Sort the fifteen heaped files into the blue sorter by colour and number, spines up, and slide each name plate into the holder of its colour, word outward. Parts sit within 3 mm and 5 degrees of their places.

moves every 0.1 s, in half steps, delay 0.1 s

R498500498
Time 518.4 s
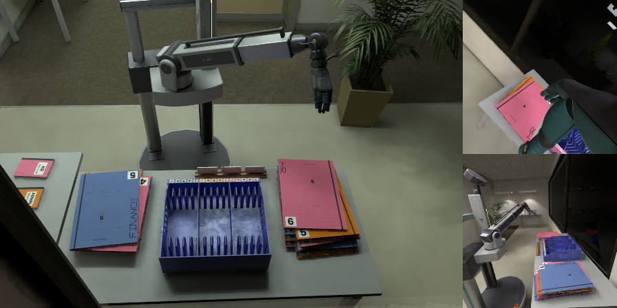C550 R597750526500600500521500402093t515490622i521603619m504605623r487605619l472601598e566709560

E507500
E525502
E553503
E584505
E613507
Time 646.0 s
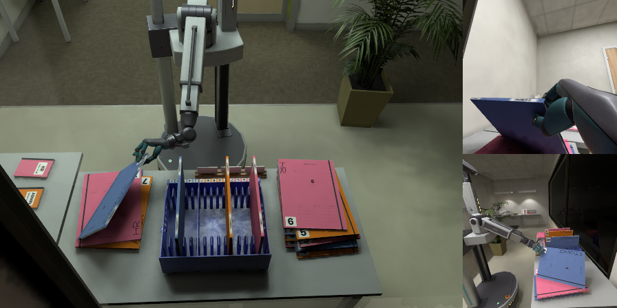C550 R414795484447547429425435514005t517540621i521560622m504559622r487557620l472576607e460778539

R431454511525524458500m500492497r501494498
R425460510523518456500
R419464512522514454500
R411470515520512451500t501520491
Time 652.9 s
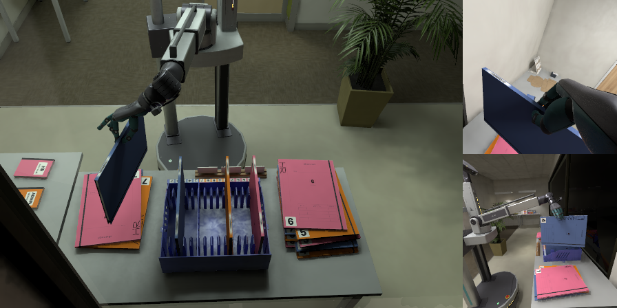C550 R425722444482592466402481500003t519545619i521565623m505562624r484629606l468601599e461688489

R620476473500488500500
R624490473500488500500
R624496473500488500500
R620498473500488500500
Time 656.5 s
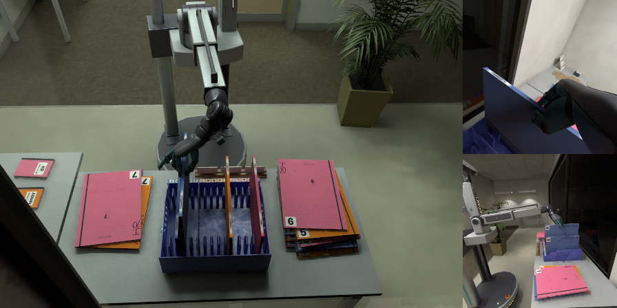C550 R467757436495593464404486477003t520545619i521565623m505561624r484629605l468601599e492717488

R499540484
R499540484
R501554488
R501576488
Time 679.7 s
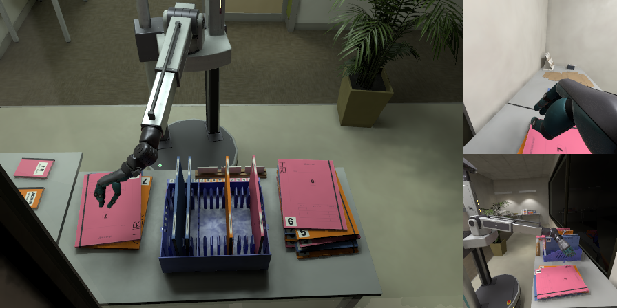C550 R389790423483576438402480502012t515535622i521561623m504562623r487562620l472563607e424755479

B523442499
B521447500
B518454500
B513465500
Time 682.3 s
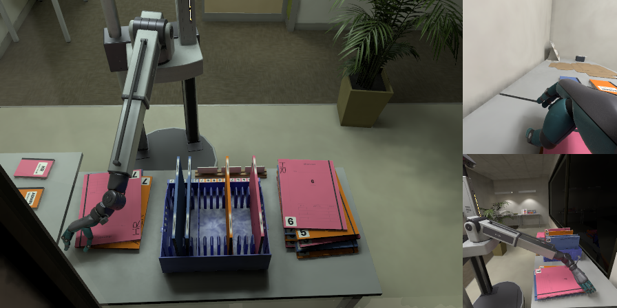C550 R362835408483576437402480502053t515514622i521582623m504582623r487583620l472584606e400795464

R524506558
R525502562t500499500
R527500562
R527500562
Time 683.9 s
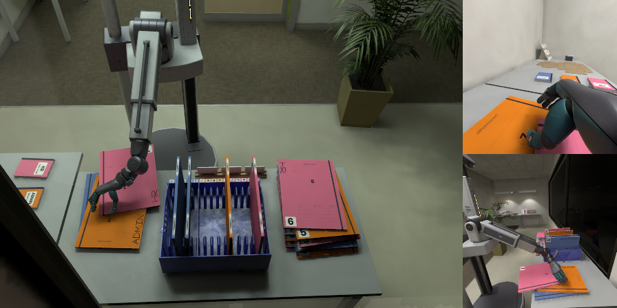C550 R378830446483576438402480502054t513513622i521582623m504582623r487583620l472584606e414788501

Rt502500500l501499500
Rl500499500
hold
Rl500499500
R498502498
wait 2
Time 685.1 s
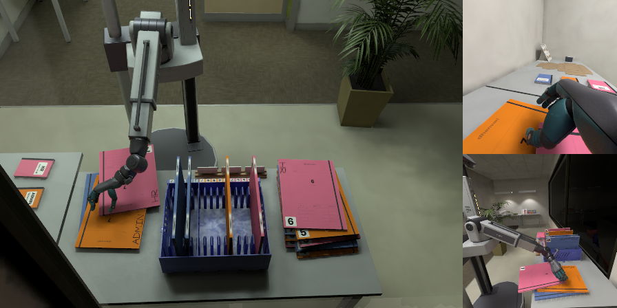C550 R378824446483576438402480502045t515516622i521577623m504576622r487578620l472572608e414781502

R500470498t500508500i500495500m500496500r500495500
Rt500506500i500497500m500497500r500495500
R500500498t500499500i500496500m500497500
Rt501508497i500492499m500495499
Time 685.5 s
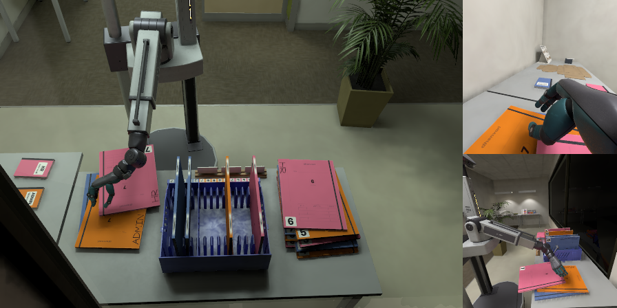C550 R378819446483576438402480501029t515525622i521569623m504569623r487570620l473570608e414778502

Rt500501500i500499500m500499500 B500499500
Rt500507499i500498500m500499500 B497497500
Rt501511497i500496499m500498499 B492492500
Rt499499501i500503500m500502500 B486486500
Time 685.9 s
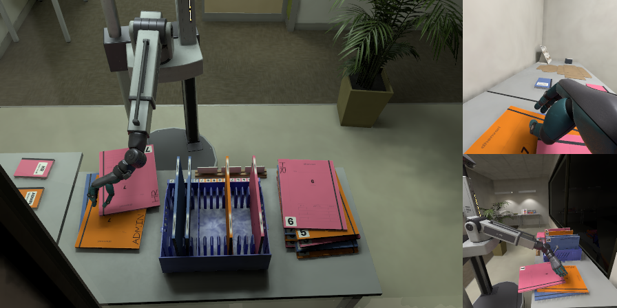C550 R377819446483576438402480501021t515530621i521565623m504566623r487568620l473570608e412778503

B480480500
B474475500
B469470500
B465465500
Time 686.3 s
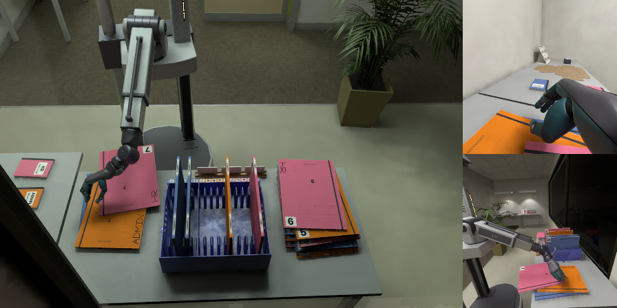C550 R366819453483576438402480502025t515528622i521568623m504568622r487568620l473570608e400778511

Rt500499500 B461461500
B458459501
B455457501
B454455500
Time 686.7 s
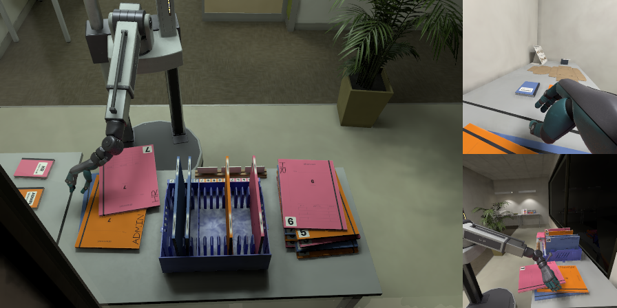C550 R347819466483576438402480501026t515527622i521568623m504568622r487568620l473570608e380778524

B454455500
B454455500
B455456500
B458458500
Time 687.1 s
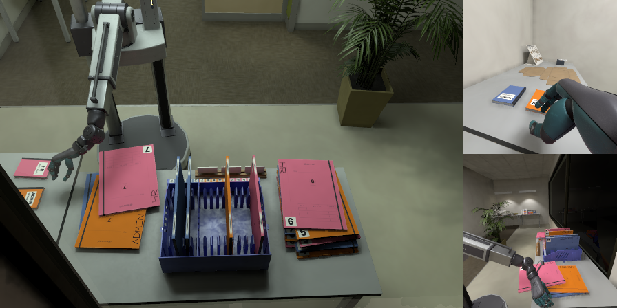C550 R324819481483576437402480501026t515527622i521568623m504568622r487568620l473570608e358778539

B461462501
B464465501
B469469500
B474474500
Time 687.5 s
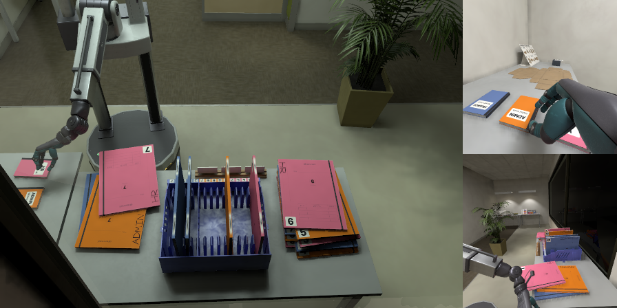C550 R306819493484576437402480501026t515527622i521568623m504568622r487568620l473570608e340778551

B479480500
B485486500
B491491500
hold
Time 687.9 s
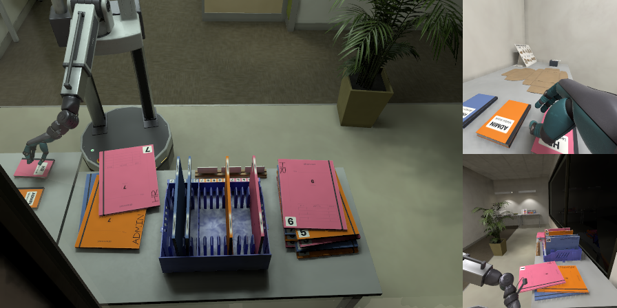C550 R297819500484576437402480501026t515527622i521568623m504568622r487568620l473570608e332778556

hold
hold
hold
hold
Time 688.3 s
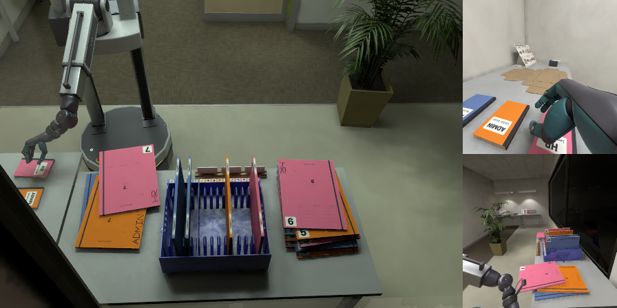C550 R296819500483576437402480501026t515527622i521568623m504568622r487568620l473570608e332778556

hold
hold
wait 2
R535502513501494508500
R572504528503490516500
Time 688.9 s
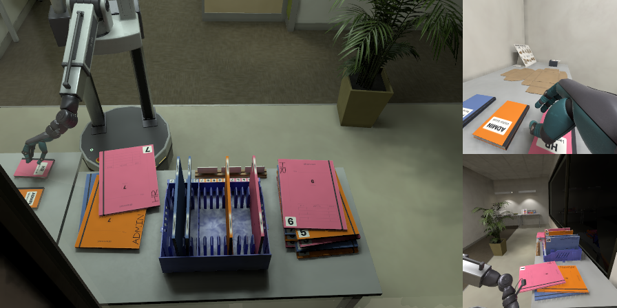C550 R299819501483576437403478500026t515527622i521568623m504568622r487568620l473570608e334779557

R603506540502486522500
R617508545502482524500
R626510550502480526500
R627510548502482526500
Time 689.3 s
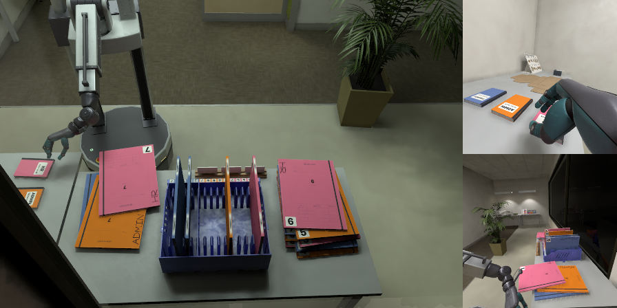C550 R322820510477574436409461488026t515527622i521568623m504568622r487568620l473570608e354784569

R627510548504482526500
R627510548504480526500
R627508548504480526500
R626510550504480526500
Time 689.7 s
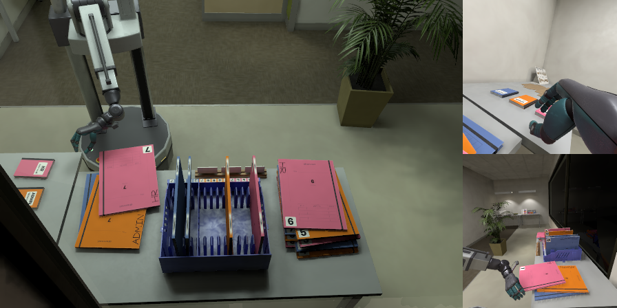C550 R349821520471570434421444475026t515527622i521568623m504568622r487568620l473570608e375790581

R625510548504480526500
R627510548504480526500
R627510548504482526500
R626510550504482526500
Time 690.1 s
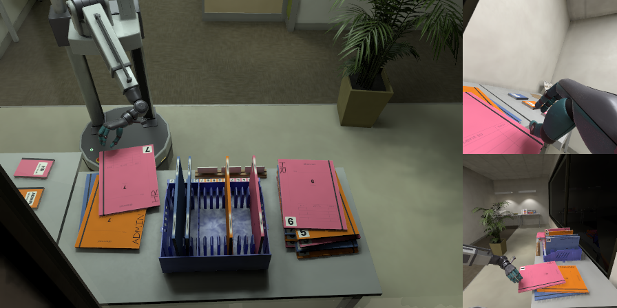C550 R375822531467565432438430464026t515527622i521568623m504568622r487568620l473570608e394796593

R625510548504480526500
R625510548504480526500
R627510548504480526500
R623512548504480526500
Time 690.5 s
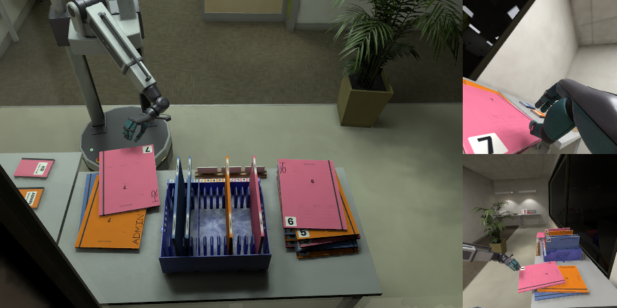C550 R401824541464559428458421456026t515527622i521568623m504568622r487568620l473570608e413802604

R613526543504482524500
R594546533504484520500
R553568510503490512500
R513578485
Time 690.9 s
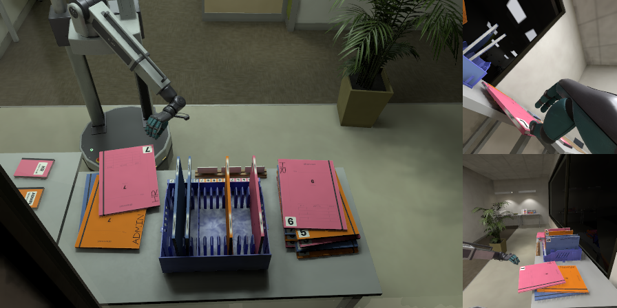C550 R420832548463555426475417451026t515527622i521568623m504568622r487568620l473570608e426812611

R485556459
R472524442
R469504435
R471500440
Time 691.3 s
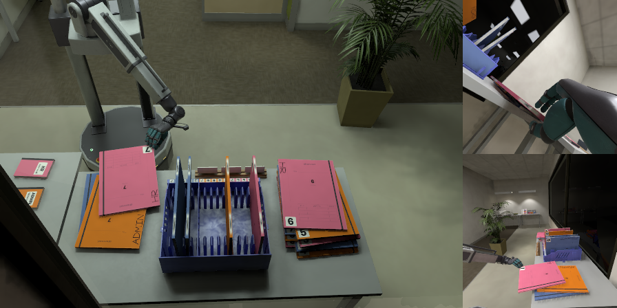C550 R416840538463556426475417450026t515527622i521568623m504568622r487568620l473570608e423819602

R477498456
R486498475
R495498490
hold
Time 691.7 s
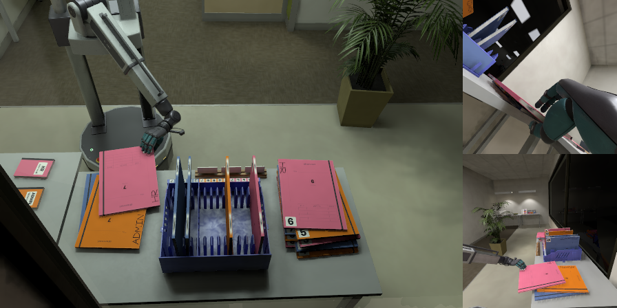C550 R413840532463556426475417450026t515527622i521568623m504568622r487568620l473570608e420819597

hold
R498500498
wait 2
Rt502516499i501495500m499494501r500495501l501503500
Rt503520496i501491498m500492499
Rt503520495i500490498m500492498r500494500l500504500
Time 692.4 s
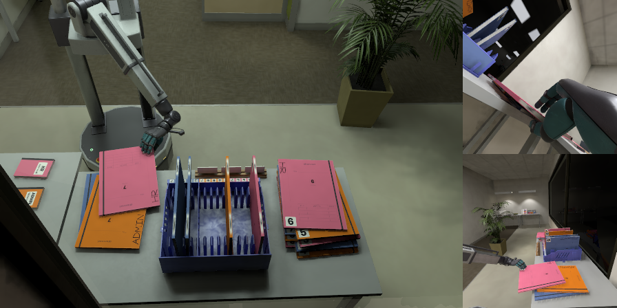C550 R413840532463556426475417450015t516536622i522565623m504565623r487565621l473573608e420819597

Rt504524491i499488497m501489496r500493499l499503500
Rt503524490i499488497r500490498
Rm500489496
Rt502521491
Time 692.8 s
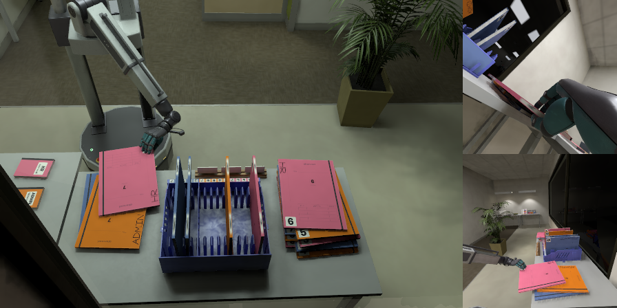C550 R413839532463555425476416451010t517539621i522565623m504565623r486563621l472575608e420819597

hold
hold
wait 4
R494468498503502482500
R490430497500504468500
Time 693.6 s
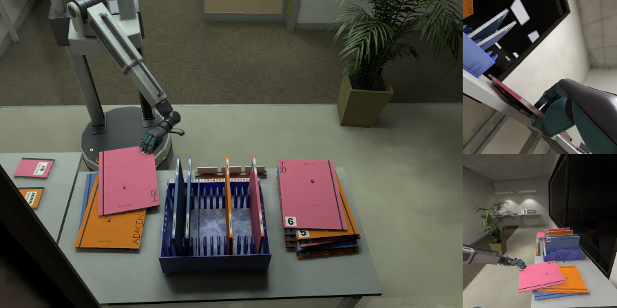C550 R413839532463555425476416451010t517539621i522565623m503565623r486563621l472575608e420817597

R480398496493512461500
R470384494485520463500
R457380491479530466500
R445384486480536470500m501493497r501494498
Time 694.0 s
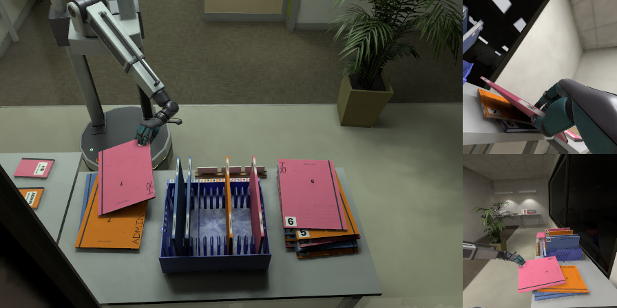C550 R408818531470557424450422462007t517540621i522562622m503562622r486560621l472575608e419796595

R431390481490538473500
R421398478502536472500
R418412476513530465500
R420426474521522460500
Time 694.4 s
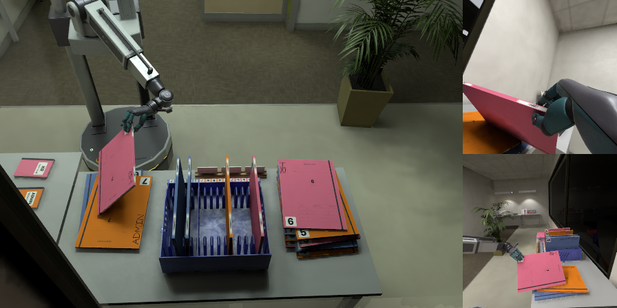C550 R394796528463562430427434480005t517542621i522562622m504561622r487560621l472575608e412771586

R420440474524518456500
R418454476522516454500
R412466477520512451500
R405478479518510453500
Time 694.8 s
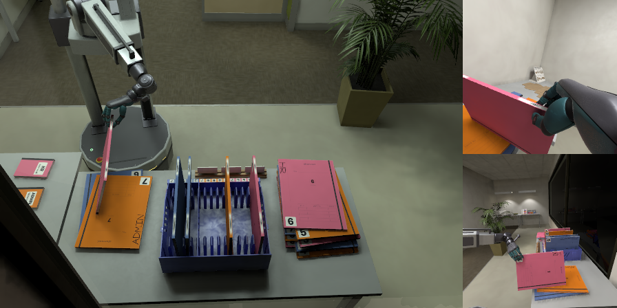C550 R377785523480581445408466482005t517542621i522563622m504561622r487559620l472576608e395748577

R411488483513506459500
R427496486509504467500
R456500493504502480500
hold
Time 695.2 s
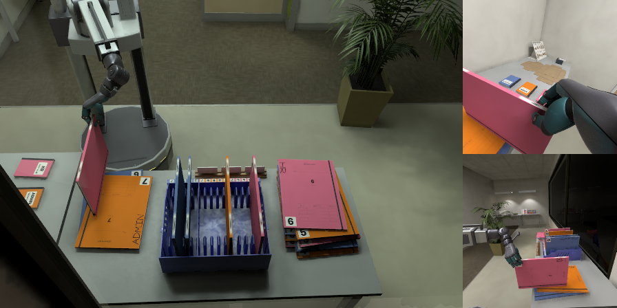C550 R362783521503588453401495484004t518543621i522563622m504561622r487559620l472576608e376739574

hold
hold
Rt501513494i499492498m500495498r500497499
Rt500505498i500497499m500498499r500499500
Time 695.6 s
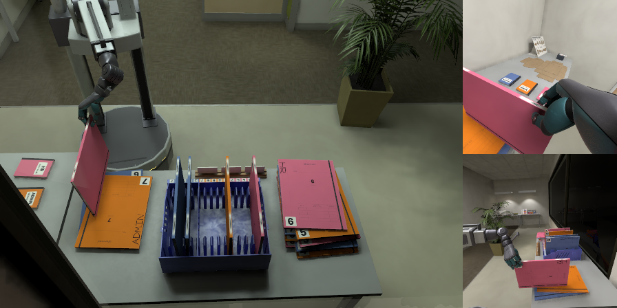C550 R361783521503588453401495485006t518542621i522564622m504561622r487559620l472576608e376739574

Rt500499500i500501500m500501500r500501500
Rl500501500
Rt500499500i500501500m500501500r500501500l500502500
Rt500499500m500501500r500501500
Rt500498500i500502500m500502500r500502500l500502500
Rl500501500
R500500494l500499500
R506500470504500504500m500499500r500501500
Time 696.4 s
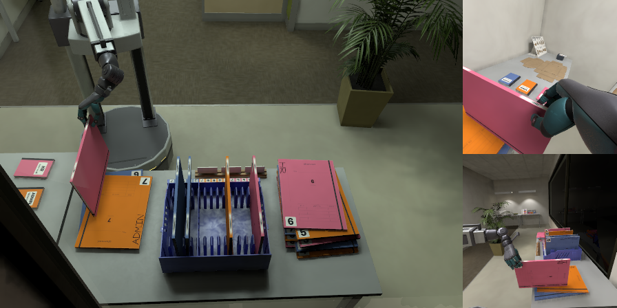C550 R361783521503588453401495485012t518539621i522567622m504564622r487561620l472578607e377739574

R514498443505498508500l500498500
R522498421507498511500l500498500
R525496414509498513500i500499500l500497500
R527496410509496513500t499498500r500501500
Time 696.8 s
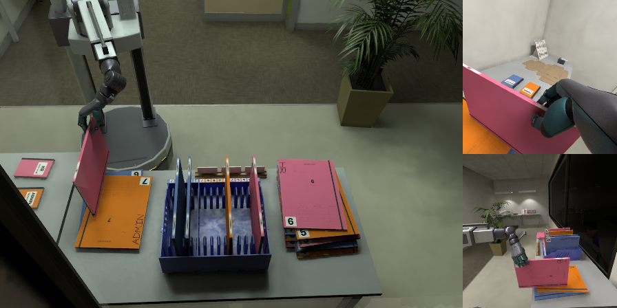C550 R365783506497591458402489483011t518539621i522567622m504563622r487562620l472575607e383739558

R525496412507496513500t498493500m500501500r500503499l501497500
R522496419505496510500t498493501i499500501r501504499l501497500
R517496435505498508500t498494501m500502501
R509498463i499499500l500497500
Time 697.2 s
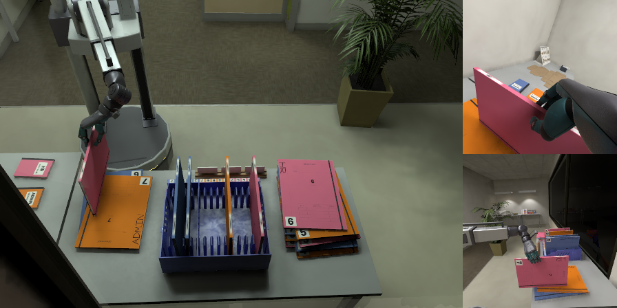C550 R370782490490592463404482480018t516532622i521567623m504564622r487566619l472571607e390740540

R503500486l500497500
Rt499499500l500497500
hold
Rt500499500
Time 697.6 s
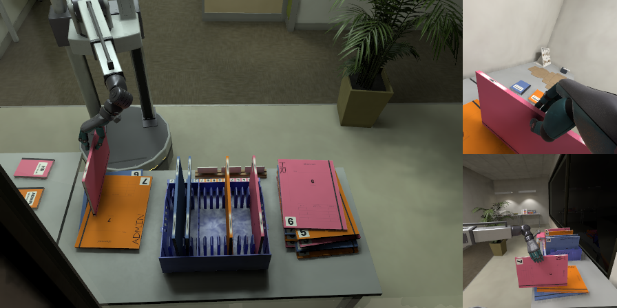C550 R370782489490592463404481480020t515530622i521565623m504565623r488566619l472568607e391740539

hold
Rt503517497i500493499m500495500r500512500l501509500
Rt505528491r501517502l502516498
Ri500493499r501517501l502516498
Rt504524488i500492499r499517500l500512497
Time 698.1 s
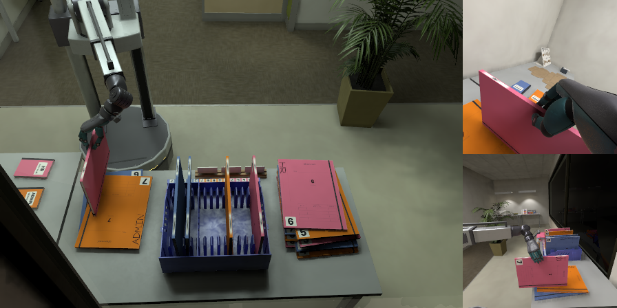C550 R370782489490592463404481480005t518543620i521565623m504562624r488581621l474581606e391740539

Rt506532478m500497499r498517498l497510497
Rt506534475i500488498m501494498r498517497
Rt506533475m501492497r498517496l497505498
Ri500486497m501489496r498517495l498505498
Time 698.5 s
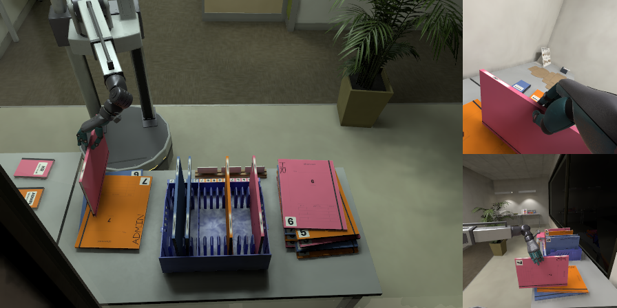C550 R370782489490592463404482480004t519547619i522567623m504563624r486602618l471591604e391740539

Rt505531476m500486494r498517494l498505498
Ri499485497m500484493r499516492l499505497
Ri499484497r499516491l499505497
hold
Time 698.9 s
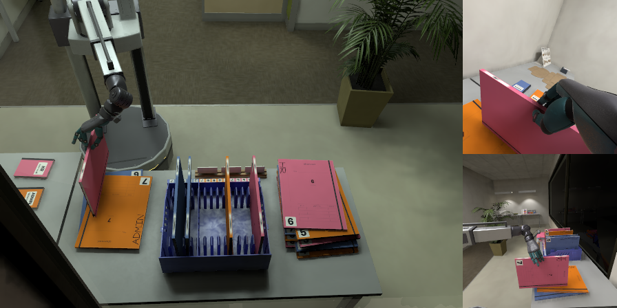C550 R370782488490592463404482480003t519547619i523567623m504563624r484622609l469597601e391740539

hold
hold
hold
R498494500
hold
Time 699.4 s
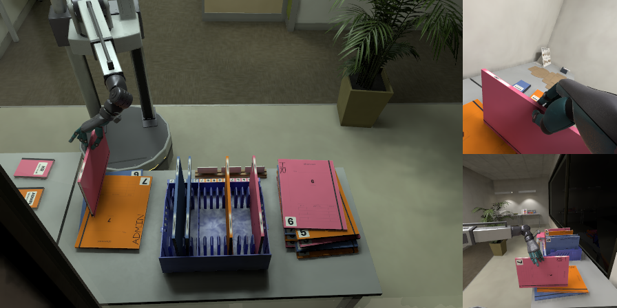C550 R370782488490592463404482480003t519546619i523567623m504562624r484628606l469599599e391740539

hold
hold
R504468502
R514434503
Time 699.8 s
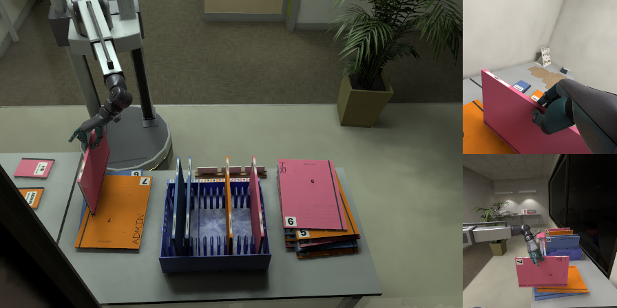C550 R371780489490592463404482480003t519546619i523567623m503562624r484628606l469599599e391738539

R536404507
R556392506500498500500
R568386507
R571388510
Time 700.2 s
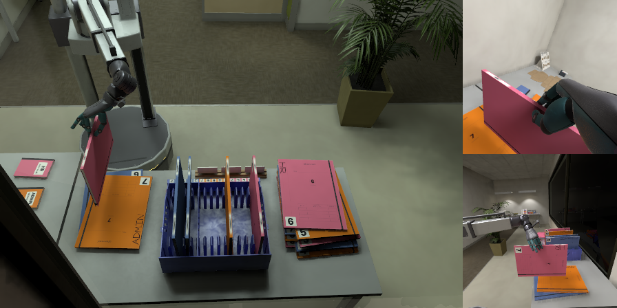C550 R381758490490592463404482479003t519546619i523567623m503562624r484628606l469599599e400719540

R569388509500498500500
R569388509
R571388510
R576390508500498500500
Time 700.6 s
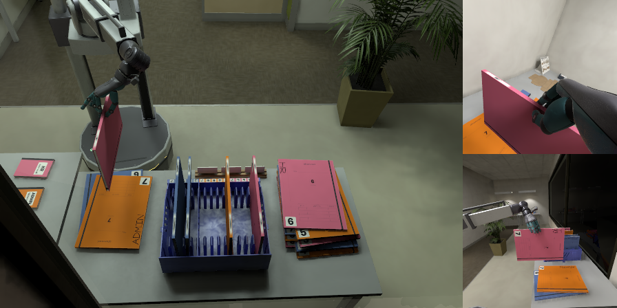C550 R397735492491592463404481478003t519546619i523567623m503562624r484628606l469599599e414699541

R585404511
R595424511500498500500
R593456511500498500500
R579482510
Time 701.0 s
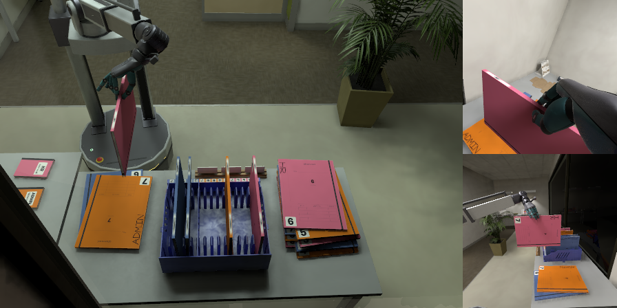C550 R416719495491592463404481477003t519546619i523567623m503562624r484628606l469599599e431685542

R546498506
hold
hold
hold
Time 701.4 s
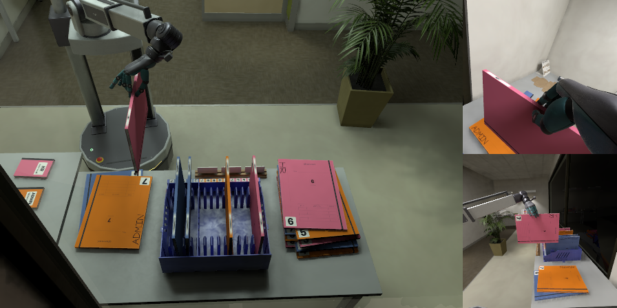C550 R422719495491592463405481477003t520546619i523567623m503562624r484628606l469599599e437685542

hold
hold
B501501500
B506506500
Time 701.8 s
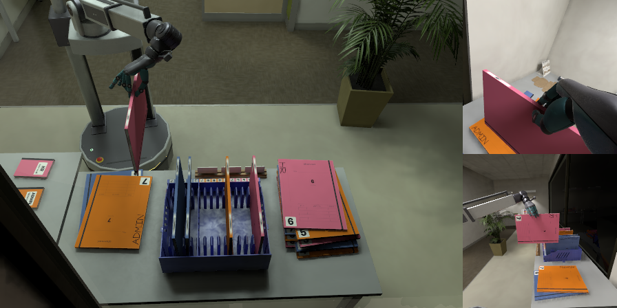C550 R422719495491592463405481477003t520546619i523567623m503562624r484628606l469599599e437685542

B513512500
B520519500
B526525500
B532531501
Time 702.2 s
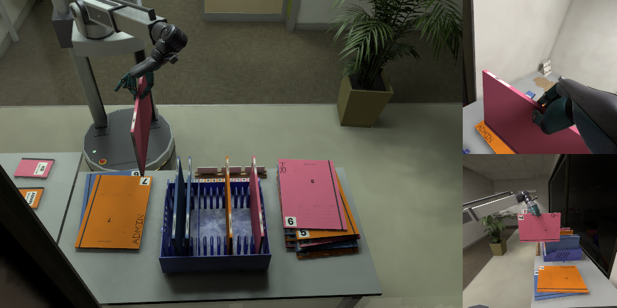C550 R431719489491592463405481477003t520546619i523567623m503562624r484628606l469599599e446685536

B537537501
B541541500
B545545500
B549548501
